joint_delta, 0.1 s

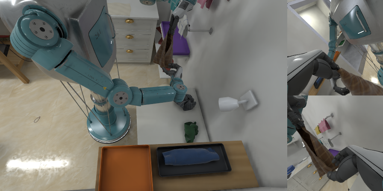R joints 44 4 -41 46 102 -69 -15, 440 58 439, -66 65 -39, 71 70 -4, 30, tips 15 24 124, 21 69 126, 4 70 125. L joints 56 30 -33 85 105 -102 -62, 419 142 610, -9 -24 -97, 35 90 -26, 0, tips 12 -42 125, 23 -48 125, 5 -52 126. Torso joints 580. Base. Camera 357 -536 1079, -2 51 -86, 98 17 8

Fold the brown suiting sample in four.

R487496496513493513505501t500500500i500500500m500500500 Lt505481493i496511495m500507497 B500500500
